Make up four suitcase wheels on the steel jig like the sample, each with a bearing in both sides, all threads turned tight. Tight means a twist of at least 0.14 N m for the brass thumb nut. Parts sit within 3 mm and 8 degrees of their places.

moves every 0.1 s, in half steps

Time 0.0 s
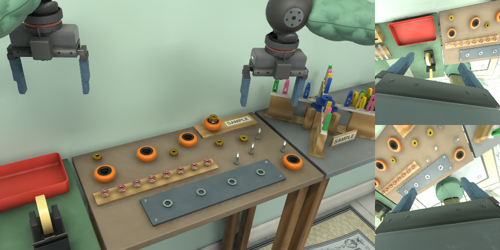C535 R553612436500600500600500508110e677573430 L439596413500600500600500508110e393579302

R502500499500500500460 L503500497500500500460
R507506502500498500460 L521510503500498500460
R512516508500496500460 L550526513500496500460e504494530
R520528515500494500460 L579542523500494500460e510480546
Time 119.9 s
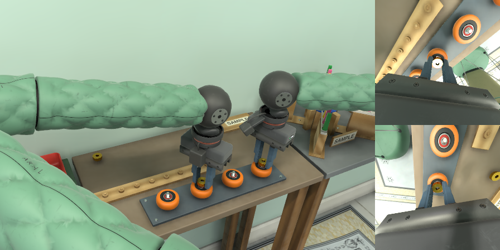C535 R557657435500600500434501575024e682603433 L517657415500600500577499436024e409575356

R502500499501620502500 L502500499503618500500e503502503
R500500500500618500500 L502500499500618500500
R500500500500620500500e498498501 L502500499500620500500e500506503
R500500500503620500500 L502500499500620500500
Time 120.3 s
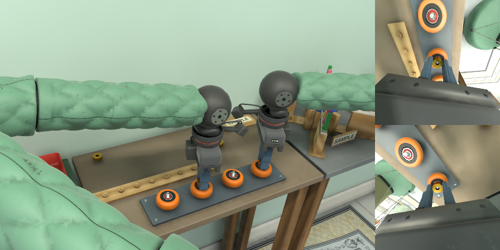C535 R557657435500600499512501599024e682603433 L517657415500600499503499400024e409576356

R502500499503618500500 L502500499503618500500e503504503
R502500499501618502500 L502500499503620500500
R503500500501616502500e500502500 L502500499502616499500e501504502
R501500502500608500500 L500500500500608500500
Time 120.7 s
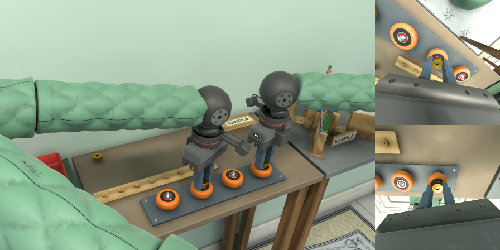C535 R557657435500600500581500559024e682603433 L517657415500600500429500430024e409577356

R500500500500594500500 L502500499500594500500
R502500499502578499500e498498501 L502500499502578499500e501504502
R502500499503554500500 L503500500502552499500
L503500500502526499500
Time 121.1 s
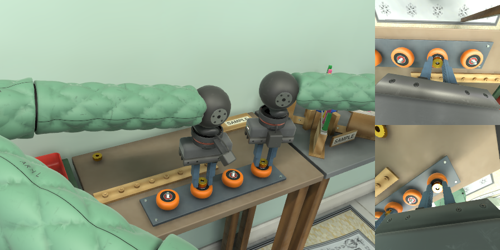C535 R557657435500600500600500508024e682603433 L516657415501600499403500477024e409577356

hold
hold
R503500500500506500500 L502500499501504502500
R503500500500528500500 L502500499501524502500
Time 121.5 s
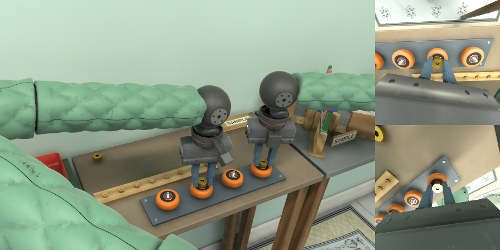C535 R557657435500600500600500505024e682603433 L516657415500600500402500481024e409577356

R503500500500552500500 L502500499500546500500
R502500499502566499500 L502500499500560500500e503500503
R502500499502564499500 L502500499500558500500
R502500499501542502500e500498500 L503500497500538500500
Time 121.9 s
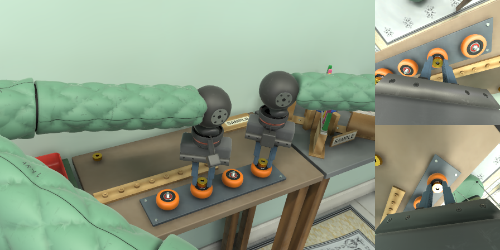C535 R557657435500600500594500466024e682604433 L516657415500600500401500517024e409578356

hold
L503500497500504500500
L502500499500502500500
hold
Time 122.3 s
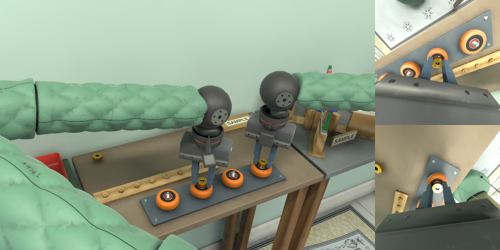C535 R557657435500600500591500459024e683603433 L517657415500600500403500524024e409578356

R502500499500504500500
R502500499500522500500
R502500499500538500500
R502500499500532500500
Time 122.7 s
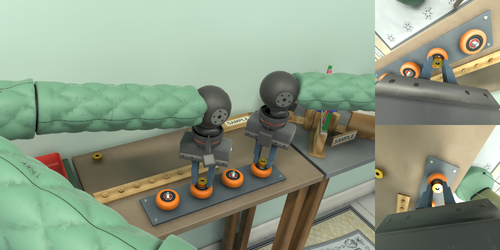C535 R557657435500600500585500448024e682603433 L516657415500600500403500524024e409578356

hold
hold
hold
R502500499500500500514 L502500499500502500514
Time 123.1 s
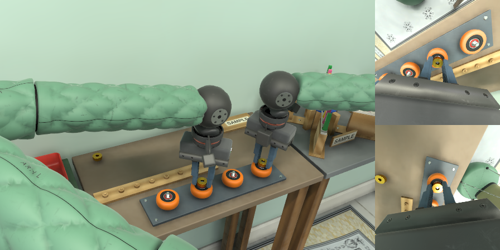C535 R557657435500600500582500442024e682603433 L516657415500600500403500524024e409578356

hold
hold
hold
R502498499501498502500 L502496499500496500500
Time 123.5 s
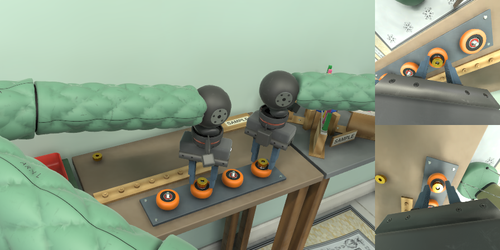C535 R557657435500600499582500442038e682603433 L516657415500600499403500524038e409578356

R502486499501480502500 L499470498498474501500
R500472500500460500500 L488446502496446501500
R492460512502436499500e485476504 L462446513494414499500e486484467
R481460524500420500500e475476508 L431468526493392498500e478496451
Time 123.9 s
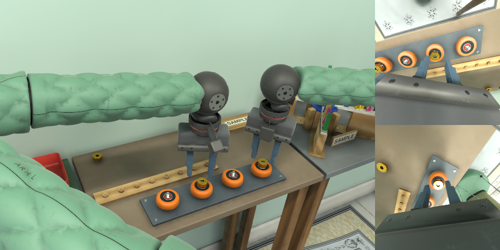C535 R556652436500600500594500465038e681601433 L513649416501600497400500490038e407576352

R470472535500410500500e465486508 L413486536492380496500e470510442
R463492543500408500500e459500510 L407500538492378496500e471522443
R463504549500410500500e456508510 L410504538493380495500e473524445
R463510549500408500500e454510510 L408506539495376494500e473526442
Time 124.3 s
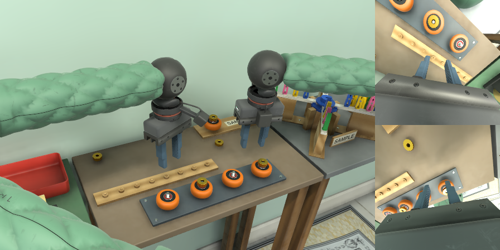C535 R549649445500600499596500528038e674599435 L494647424508600495443500418038e401579339

R464514545501410502500e455510508 L411506540496380493500e477526447
R463518546501408502500 L406506543499376493500e478526445
R463520546501408502500 L406506543501378492500e482524450
R463522546502408499500 L406508543504378492500e485522453
